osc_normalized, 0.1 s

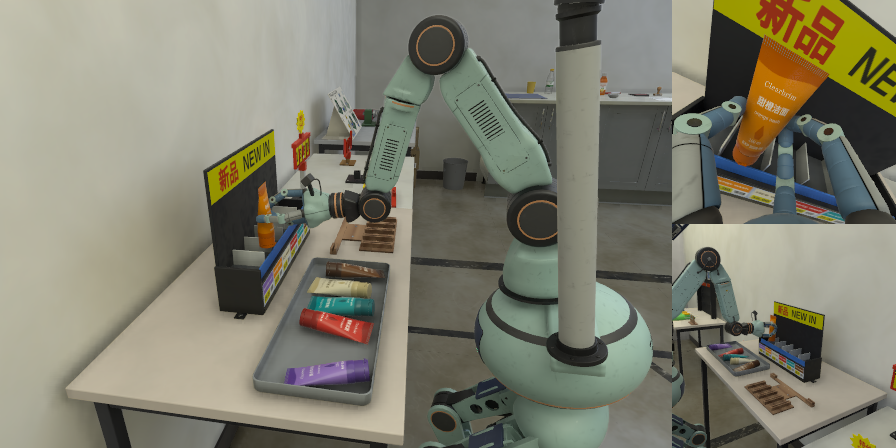R 541 72 195, 96 24 -13, 24 -97 -5, 32, tips 0 -54 148, 7 7 147, -7 6 146. Base. Camera 29 900 567, 35 -85 -39, -93 -38 -1

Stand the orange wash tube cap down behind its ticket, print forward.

[0.025, 0.003, -0.006, 0.000, 0.000, 0.000, 0.75, 0.000, 0.000, 0.000, 0.000, 0.000, 0.000, 0.000, 0.000, 0.000, 0.000, 0.000, 0.000]
